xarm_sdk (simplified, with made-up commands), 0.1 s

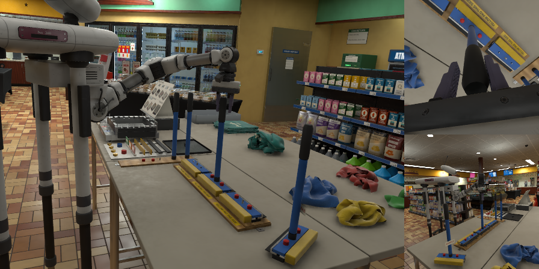R 658 -341 369, -1 1 -100, -47 88 2, 40. Base. Camera -419 -1160 583, 73 64 -24, 66 -74 6
arm.set_servo_cartesian([657.7, -340.6, 369.4, 179.0, -0.3, -152.1])
arm.set_gripper_position(313)
base.move(0.0, 0.0, 0.0)

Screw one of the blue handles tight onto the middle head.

arm.set_servo_cartesian([658.3, -340.3, 370.1, 179.1, -0.1, -121.2])
arm.set_gripper_position(312)
base.move(-0.2, -0.1, 0.0)
